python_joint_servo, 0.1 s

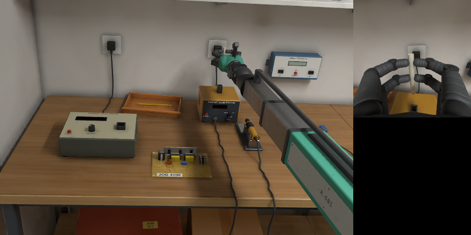R joints 83 159 159 4 0 87, 180 -1035 275, 12 -99 0, -99 -12 -2, 6, tips 18 -12 130, 18 10 130, -18 11 130, -18 -11 130. Torso joints 805. Camera 472 464 756, -7 -89 -46, -100 5 6
arm.servo_j([1.446, 0.159, 0.159, 0.072, 0.000, 1.519])
arm.gripper.move(0.006)
arm.move_thumb(0.018, -0.012, 0.130)
arm.move_index(0.018, 0.010, 0.130)
arm.move_middle(-0.018, 0.011, 0.130)
arm.move_ring(-0.018, -0.011, 0.130)
torso.move(0.805)

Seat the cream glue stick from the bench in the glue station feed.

arm.servo_j([1.446, 0.159, 0.159, 0.072, -0.001, 1.519])
arm.gripper.move(0.000)
arm.move_thumb(0.018, -0.008, 0.128)
arm.move_index(0.018, 0.004, 0.126)
arm.move_middle(-0.018, 0.005, 0.127)
arm.move_ring(-0.018, -0.004, 0.126)
torso.move(0.788)
